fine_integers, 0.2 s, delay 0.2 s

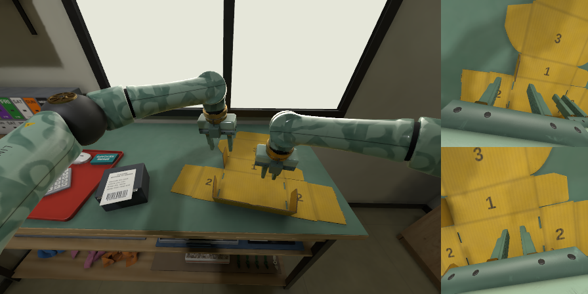R 619 -42 47, 20 3 -98, 5 -100 -2, 23. L 656 128 105, 12 -10 -99, 2 -99 10, 55. Base. Head 14 38. Camera 217 22 457, 76 19 -62, 24 -97 0
61859,-4227,4742,-31012,-751,-3146,2333,65577,12833,10481,30354,372,1870,5472,0,0,0,2446,6640

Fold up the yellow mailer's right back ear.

65558,-12410,5483,-30833,-586,-1670,5,61706,6611,9216,31142,424,3644,8000,-8,-6,-1,2441,6640
